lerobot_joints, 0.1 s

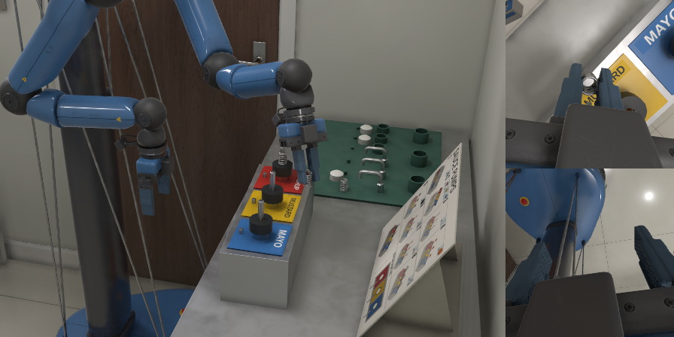R joints -1 -47 140 0 -93 1, 159 -217 92, 0 0 -100, 0 -100 0, 94. L joints -43 34 78 5 -88 -11, 528 -230 211, 24 -33 -91, -82 -58 -1, 19. Torso joints 786. Base. Camera 721 -1527 925, -21 86 -47, 97 24 1
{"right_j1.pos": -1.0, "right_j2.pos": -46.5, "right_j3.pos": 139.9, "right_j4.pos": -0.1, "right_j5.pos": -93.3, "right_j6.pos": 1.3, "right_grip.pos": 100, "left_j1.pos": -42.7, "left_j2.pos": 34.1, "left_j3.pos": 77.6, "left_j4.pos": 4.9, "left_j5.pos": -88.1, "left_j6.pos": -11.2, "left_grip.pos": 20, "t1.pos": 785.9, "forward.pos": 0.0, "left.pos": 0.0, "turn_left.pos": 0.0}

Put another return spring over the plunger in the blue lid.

{"right_j1.pos": -2.3, "right_j2.pos": -45.9, "right_j3.pos": 139.8, "right_j4.pos": -0.2, "right_j5.pos": -93.9, "right_j6.pos": 2.6, "right_grip.pos": 100, "left_j1.pos": -42.3, "left_j2.pos": 34.2, "left_j3.pos": 77.3, "left_j4.pos": 5.3, "left_j5.pos": -87.9, "left_j6.pos": -11.6, "left_grip.pos": 0, "t1.pos": 785.9, "forward.pos": -15.3, "left.pos": -8.4, "turn_left.pos": 0.1}
